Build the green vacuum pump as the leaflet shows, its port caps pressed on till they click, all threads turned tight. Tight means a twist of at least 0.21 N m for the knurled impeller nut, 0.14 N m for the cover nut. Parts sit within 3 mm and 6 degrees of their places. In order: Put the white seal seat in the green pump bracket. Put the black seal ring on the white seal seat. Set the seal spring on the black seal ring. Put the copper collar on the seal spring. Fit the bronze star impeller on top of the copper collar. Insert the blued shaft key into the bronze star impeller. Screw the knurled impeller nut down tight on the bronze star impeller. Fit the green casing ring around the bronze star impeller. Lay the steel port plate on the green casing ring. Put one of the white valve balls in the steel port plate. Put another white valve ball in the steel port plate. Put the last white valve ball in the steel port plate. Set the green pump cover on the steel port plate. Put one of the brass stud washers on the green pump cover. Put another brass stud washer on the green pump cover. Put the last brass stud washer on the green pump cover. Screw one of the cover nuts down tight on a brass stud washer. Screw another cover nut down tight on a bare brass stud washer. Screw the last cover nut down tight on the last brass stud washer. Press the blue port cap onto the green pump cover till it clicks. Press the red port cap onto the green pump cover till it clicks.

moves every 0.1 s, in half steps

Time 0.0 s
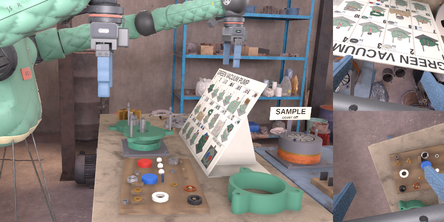C513 R472533419500600500488500599110e370532370 L558529552500600500488500599110e477491649

R497496503500500500460 L497496503
R506512507500500500460
R520536511500500500460e515504502
R532562518500500500460e524510504
R542580523500500500466e530508504 L498498501
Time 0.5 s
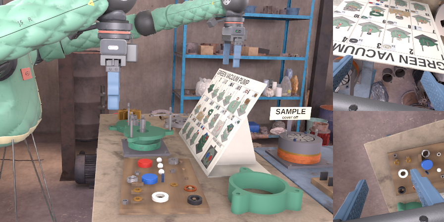C513 R477542422499600500488500599057e372534370 L558529552500600500488500599110e477491649

R547588526e528498502
R549592525499500498500e528494502
R547590526
R547590526
R550592527
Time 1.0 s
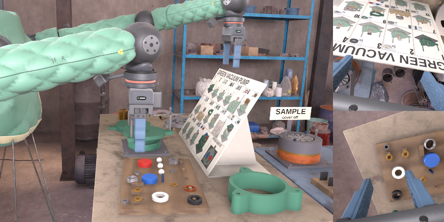C513 R490567428500600500488500599052e379532370 L558529552500600500488500599110e477491649

R549590525
R545586525
R540582522
R528568517
R515556510
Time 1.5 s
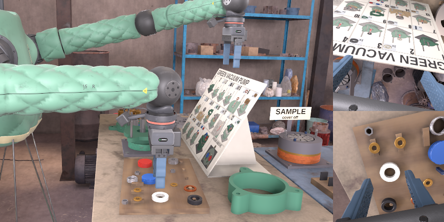C513 R500588433500600500488500599052e389525372 L558529552500600500488500599110e477491649

R506534505
R501514502
hold
hold
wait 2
R497494503
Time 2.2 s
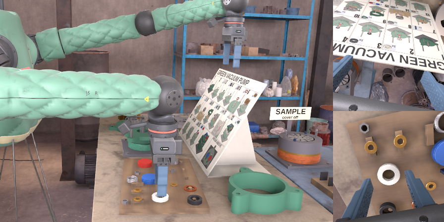C513 R501591433500600500488500599052e391524372 L558529552500600500488500599110e477491649

R495492504
hold
hold
hold
R498508501
R498518501
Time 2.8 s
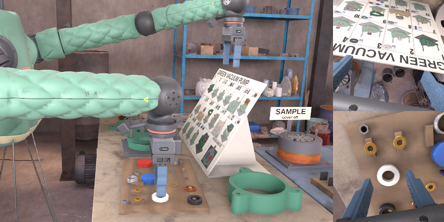C513 R501592434500600500488500599052e390524372 L558529552500600500488500599110e477491649

R499522502e518482505 Le505506480
R499518502
R498508501
R496502501500500500482
hold
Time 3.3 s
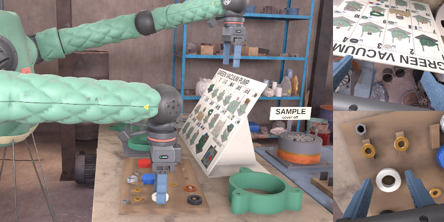C513 R501596434500600500488500599041e391524372 L558529552500600500488500599110e477491649

hold
R499496502500500500494
hold
hold
R496490501
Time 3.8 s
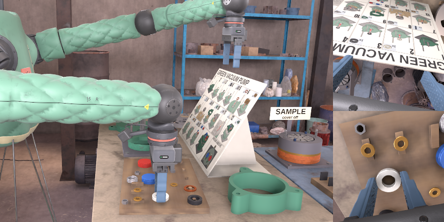C513 R501596434500600500488500599038e391524372 L558529552500600500488500599110e477491649

R496466501
R497438505
R495420518
R492418538
R487430564
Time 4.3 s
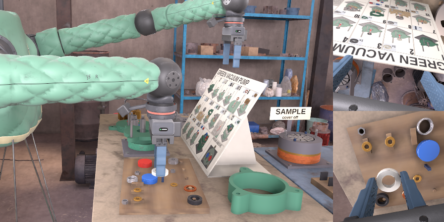C513 R500580439500600500488500599038e391522373 L558529552500600500488500599110e476491649

R484444588500498500500
R481452601
R482454603500498500500
R480456604e562436526
R479456606502498501500
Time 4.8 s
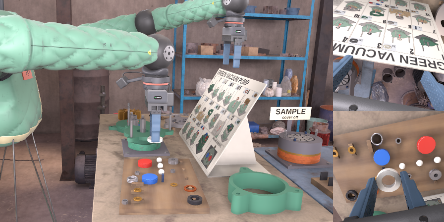C513 R496569464500600499487501599038e402507377 L558529552500600500488500599110e477491649

R480456606
R481456607502498499500
R480460606500498500500e570428547
R480464610500498500500e573430552
R480472610e575434558
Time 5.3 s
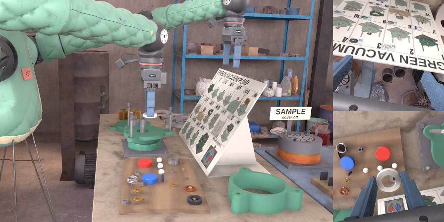C513 R491560491500600500485500599038e418489387 L558529552500600500488500599110e477491648

R480476612502498499500e574432562
R480482612502498499500e576436568
R478488612500498500500e580440577
R478494612500498500500e582448582
R482498609e578454584
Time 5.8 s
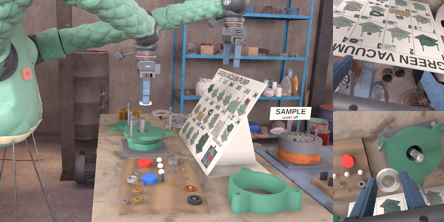C513 R486557519500600499484501599038e436472405 L558529552500600500488500599110e477491648

R484506596502498499500e570466578
R486518575e562484563
R490538545
R495554524
R496558509
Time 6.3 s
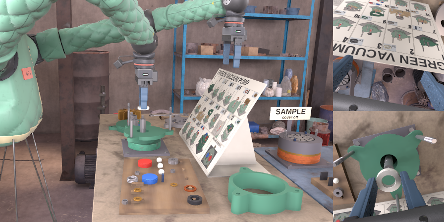C513 R484566533500600500483500599038e449467419 L558529552500600500488500599110e477491648

R497550503
R496528501
hold
hold
hold
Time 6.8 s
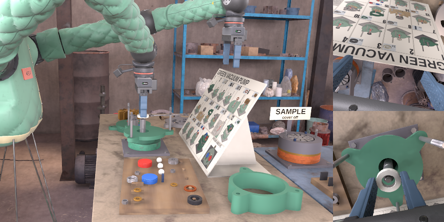C513 R484572533500600500483500599038e451469421 L558529552500600500488500599110e476491648

R499498502
R498502501e511518501
R496508501500498500500
R496510501
R497508503
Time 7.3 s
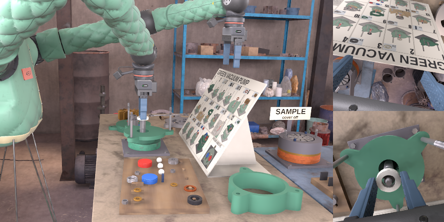C513 R483574533500600500482500598038e452471420 L558529552500600500488500599110e477491648

R497508503
R499508502
R498508501
R498508501
R498510501
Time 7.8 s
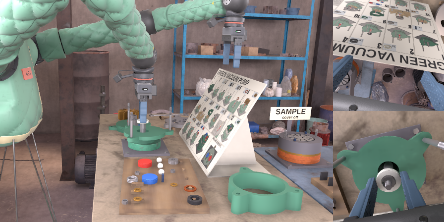C513 R483577533500600500482500598038e453471421 L558529552500600500488500599110e477491648

R498510501
R498510501
R497508503
R497508503
R497508503
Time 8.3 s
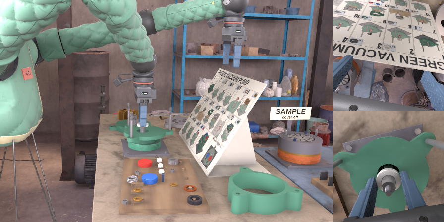C513 R483580533500600500482500598038e454472422 L558529552500600500488500599110e477491648

R498508501
R498508501
R499510502
R499510502
R499510502
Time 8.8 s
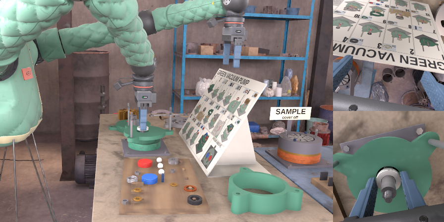C513 R484583533500600500482500598038e456473422 L558529552500600500488500599110e477491648

R496508501
R496506501
Re509516502
hold
hold
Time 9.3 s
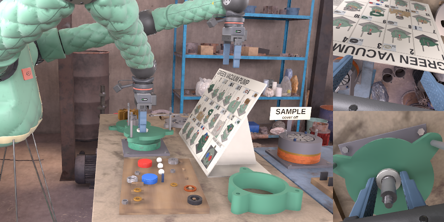C513 R483585533500600500482500598038e456475422 L558529552500600500488500599110e477491648

R499496502500500500510
hold
hold
hold
hold
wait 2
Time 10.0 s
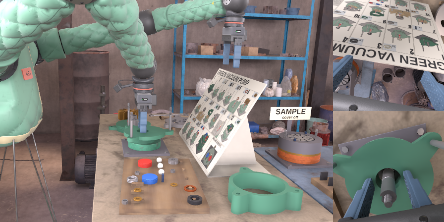C513 R483585533500600500482500598048e456475422 L558529552500600500488500599110e477491648

R498478501
R498448501
R498416501e476476490
R497398503e471472487
R501398496500502500500e468478484
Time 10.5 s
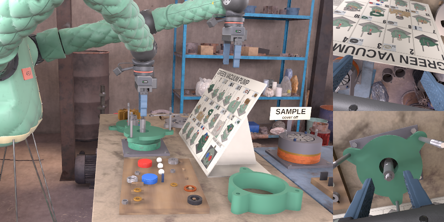C513 R483568533500600500482500598048e451469420 L558529552500600500488500599110e476491648

R504414484e469486480
R513444459e465504464
R522468431e460528449
R532486408498502501500e455546436
R535494398e452550435
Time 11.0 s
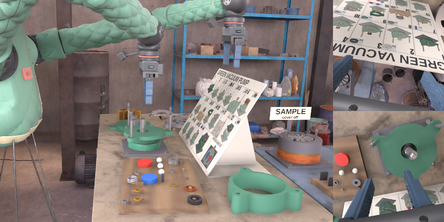C513 R489558517500600500484500599048e438471407 L558529552500600500488500599110e477491648

R535500398e454550440
R537502396500502500500e452554443
R536508394e453556447
R535512396e458552456
R535520398498502499500e464550462
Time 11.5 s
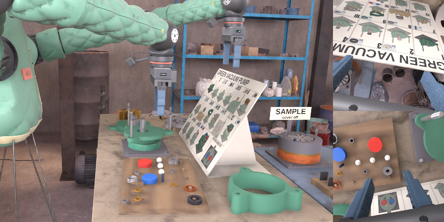C513 R499560490499600501485499599048e424485392 L558529552500600500488500599110e476491648

R537524398e470550469
R534530401e473548472
R536536400e474546474
R534538401e477542479
R534538403498502499500e483538484
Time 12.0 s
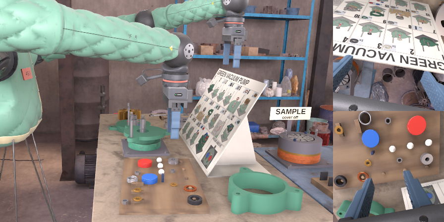C513 R509569464499600500486499599048e414498383 L558529552500600500488500599110e477491648

R534536401
R534538401500502500500
R532536403500502500500
R533536405
R528538417
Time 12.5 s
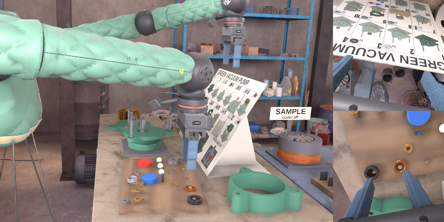C513 R518580438499600501487499599048e408506379 L558529552500600500488500599110e476491649

R522542438e511514501
R512544461
R505544482
R500532494
R498514501
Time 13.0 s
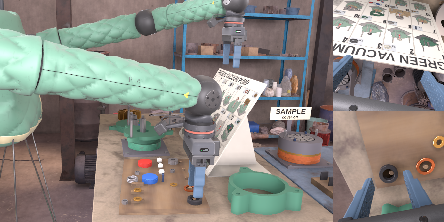C513 R521591431499600500487500599048e408509378 L558529552500600500488500599110e476491649

hold
hold
R497506503
R499518502e522484510
R499524502e527480513
R498518501e524482512
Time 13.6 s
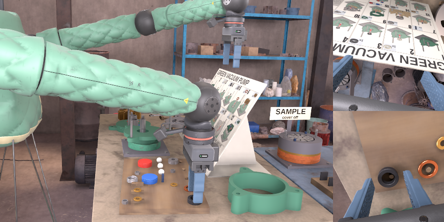C513 R521594431500600500487500599048e409508379 L558529552500600500488500599110e476491649

R496508501e522486510
R496500501500502500481
hold
hold
hold
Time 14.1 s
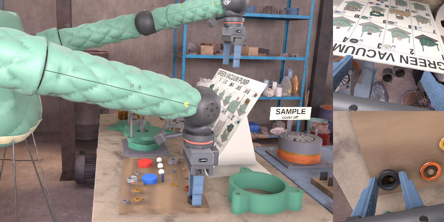C513 R521596431500600500488500599033e409507379 L558529552500600500488500599110e476491649

hold
hold
R496496501499500498495
hold
R497490503
R499464502
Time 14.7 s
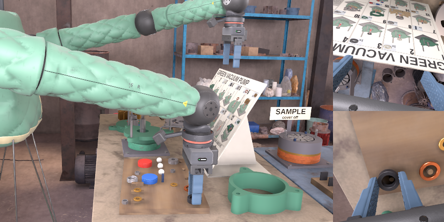C513 R521595431500600500488500599032e409507379 L558529552500600500488500599110e476491649

R497434505
R491416519
R483416540
R472432570501498502500
R466446591e527472515
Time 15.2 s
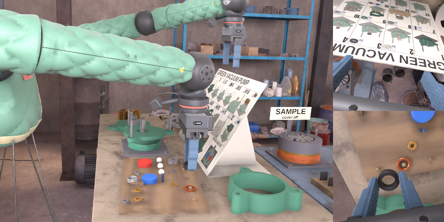C513 R517577441500600500488500599032e407503379 L558529552500600500488500599110e476491649

R461456603501498502500
R460458605500498500500
R460458607
R460456607500498500500e541454528
R460456605e545454533
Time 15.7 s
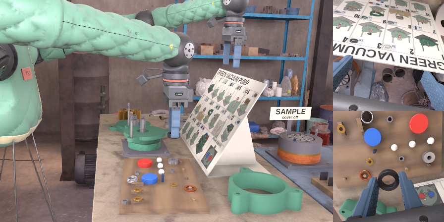C513 R508567468500600499486501599032e413494384 L558529552500600500488500599110e477491649

R460458605e545450535
R459460610502498499500e550444542
R459464612e555444547
R459470610501498502500e559446552
R459476610501498502500e560446558
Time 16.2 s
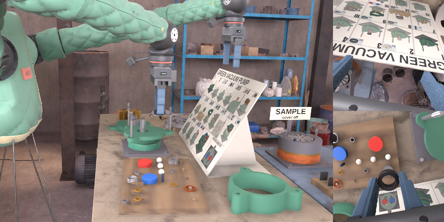C513 R497559495500600499485501599032e424480393 L558529552500600500488500599110e477491648

R459482612e564446565
R458486614502498499500e566446569
R458492614e570452576
R459498610502498499500e566456577
R464504600e563466575
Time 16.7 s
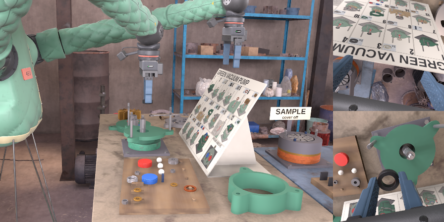C513 R487557523500600500483500599032e438465411 L558529552500600500488500599110e477491648

R469514582e558478564
R480536552e551500548
R489554528500498500500e547516532
R493560510
R497550503
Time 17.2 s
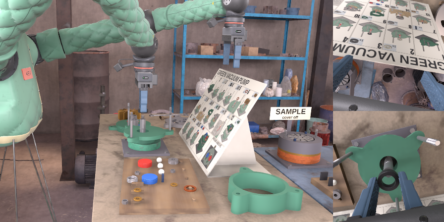C513 R484569533500600500483500598032e449463422 L559529552500600500488500599110e477491648

R497530503
R497510503
hold
R498496501
hold
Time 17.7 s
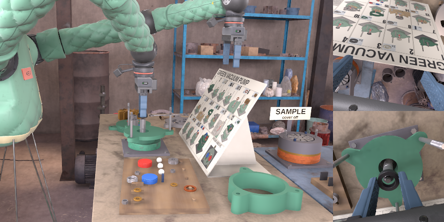C513 R483572533500600500482500598032e451464423 L558529552500600500488500599110e476491648

hold
hold
R500498500
hold
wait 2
R497500503
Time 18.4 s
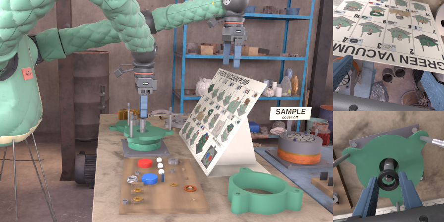C513 R484572532500600500482500598032e450465423 L558529552500600500488500599110e477491648

R497504503
R497508503500502500500
R497508503
R496510501
R498510501
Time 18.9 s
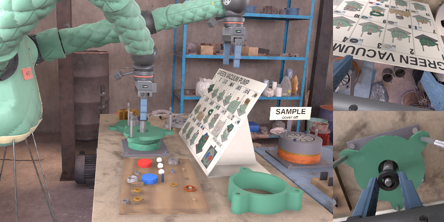C513 R484575533500600500483500599032e451465423 L558529552500600500488500599110e477491648

R498508501
R499508502
R499508502
R499510502
R498508501
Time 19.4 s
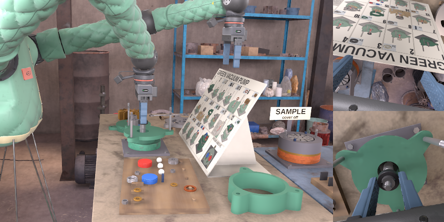C513 R484578533500600500483500599032e453466424 L558529552500600500488500599110e477491648

R496510501
R496508501e513520501
R497510503
R499508502
R499510502
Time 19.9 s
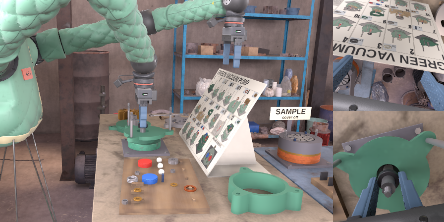C513 R484581533500600500483500599032e454468424 L558529552500600500488500599110e477491648

R498508501
R498508501
R498508501
R497510503
R497510503
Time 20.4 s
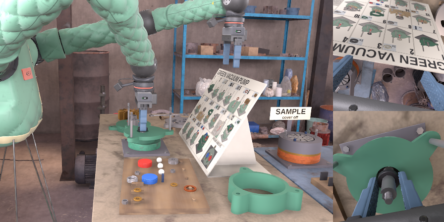C513 R484584533500600500483500599032e455469425 L558529552500600500488500599110e477491648

R499506502
hold
hold
R496498501
hold
hold
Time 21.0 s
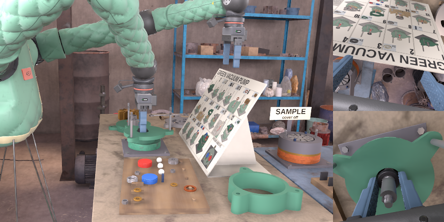C513 R484585533500600500483500599032e456469425 L558529552500600500488500599110e477491648

R497498503
hold
hold
R496496501500500500511
hold
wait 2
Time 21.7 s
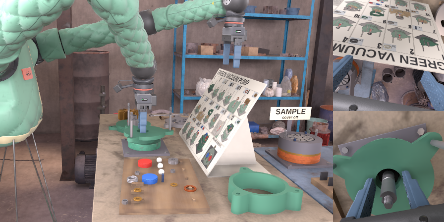C513 R483585533500600500483500599043e456469425 L558529552500600500488500599110e477491648

hold
R499478502
R499448502
R499416502500504500500e475480484
R496396501500512500500e465474481
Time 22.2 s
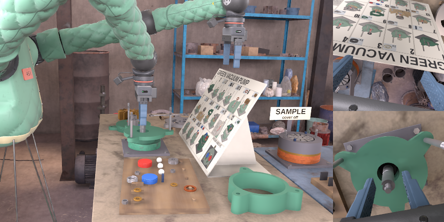C513 R483576533500600500484500599043e452466424 L558529552500600500488500599110e477491648

R496400493500518500500e463474479
R497418482500522500500e462482476
R497444455500526500500e454500457
R497470424500528500500e444524435
R496486401500530500500e436542421
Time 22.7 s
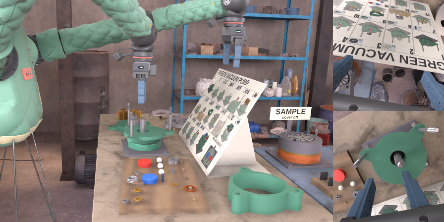C513 R483558524500600501504499600043e438463412 L558529552500600500488500599110e477491648

R494494391500530500500e428552417
R495500387498532501500e426562417
R494506385498532501500e425574420
R495518389498530501500e428582425
R494530391498530499500e431588433
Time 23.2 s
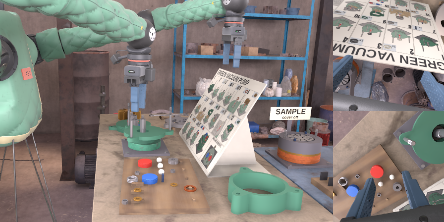C513 R483560495500600501531499595043e417480390 L558529552500600500488500599110e477491648

R495544397498528499500e435592442
R495556402498526501500e439600449
R494564408498524501500
R495570410498524501500
R497572416498522499500
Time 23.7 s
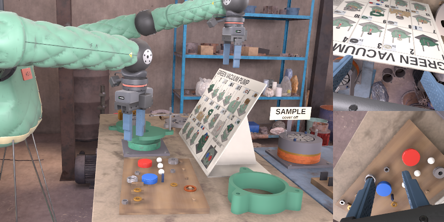C513 R482575470500600501552500585043e398507376 L558529552500600500488500599110e477491648

R496570422498522499500
R495564439498518501500
R496552464
R497534484
R499512496499500498500
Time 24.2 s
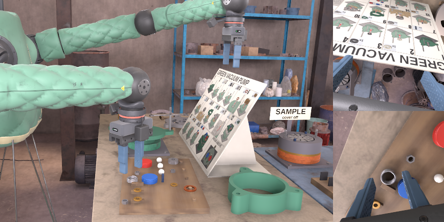C513 R482590457499600500562500579043e389524372 L558529552500600500488500599110e476491649

hold
R496496501
hold
hold
hold
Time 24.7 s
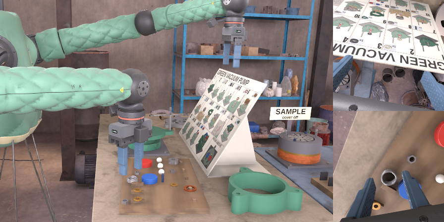C513 R482591457500600500562500579043e388525372 L558529552500600500488500599110e477491648

R499494502
hold
hold
hold
R498508499
R499520496
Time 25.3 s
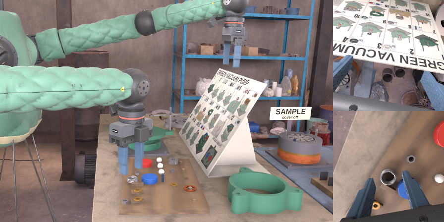C513 R482591457500600500562500579043e388525372 L558529552500600500488500599110e477491648

R497526497
R498520501
R497510503
R496502501500500500480
R496498501
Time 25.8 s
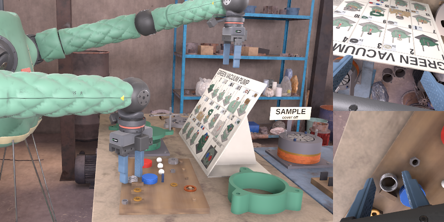C513 R482596456500600500562500579043e389525372 L558529552500600500488500599110e477491648

hold
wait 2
R498496501500500500495
R498490501
R496466501
R497436505
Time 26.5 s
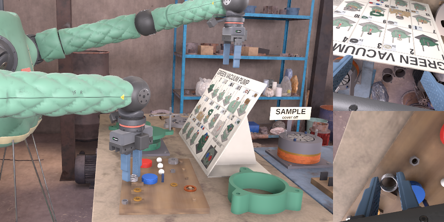C513 R482594456500600500562500579027e388526372 L558529552500600500488500599110e477491648

R497414520
R498406538498502501500
R500412565e560396520
R500424585
R499434598
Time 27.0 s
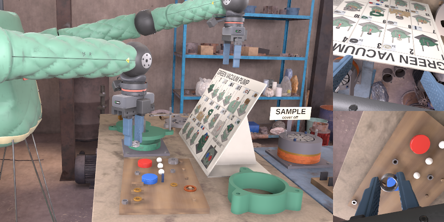C513 R482573468500600499563501578027e397508375 L558529552500600500488500599110e476491649

R499436598
R500442600502502499500
R500448602e578398563
R500456608e583402570
R501466610e584414576
